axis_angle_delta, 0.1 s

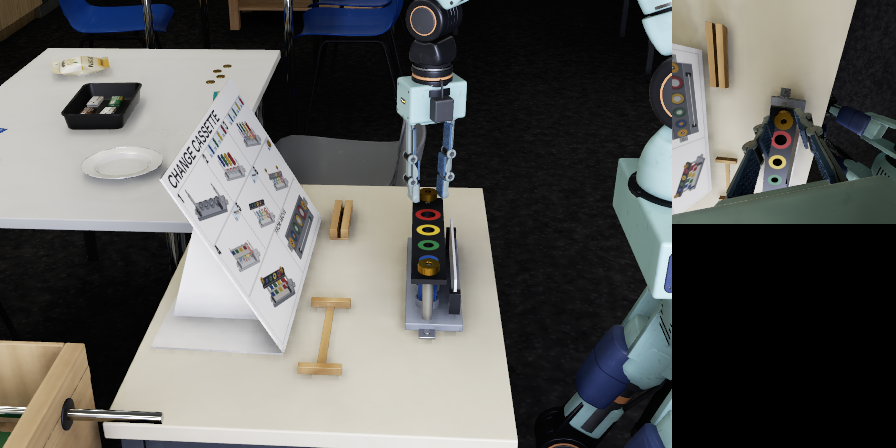R 373 -212 916, 0 0 -100, -92 -38 0, 38. Base. Camera 408 1173 1548, 8 -89 -45, -100 -8 -2

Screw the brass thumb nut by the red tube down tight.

rotation: 0.00 0.00 1.00 21.5
base: 0.0 0.0 0.0
